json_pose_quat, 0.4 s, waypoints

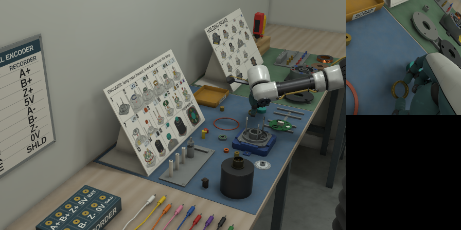R 270 -643 24, -1 0 -100, -32 -95 0, 15, tips 17 25 107, 18 66 108, 6 44 68, -10 40 61, -21 39 55. Base. Camera 627 846 797, -3 -89 -46, -100 3 0
{"arm": {"position": [0.270, -0.643, 0.024], "rotation": [0.001, 0.987, -0.161, -0.005], "gripper": 0.015, "thumb": [0.017, 0.025, 0.107], "index": [0.018, 0.066, 0.108], "middle": [0.006, 0.044, 0.068], "ring": [-0.010, 0.040, 0.061], "little": [-0.021, 0.039, 0.055]}, "base": [0.000, 0.000, 0.000]}

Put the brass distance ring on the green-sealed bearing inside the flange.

{"arm": {"position": [0.279, -0.593, 0.066], "rotation": [0.000, 0.999, -0.045, -0.031], "gripper": 0.001, "thumb": [0.017, 0.027, 0.106], "index": [0.018, 0.062, 0.107], "middle": [0.006, 0.044, 0.064], "ring": [-0.010, 0.040, 0.058], "little": [-0.021, 0.040, 0.052]}}
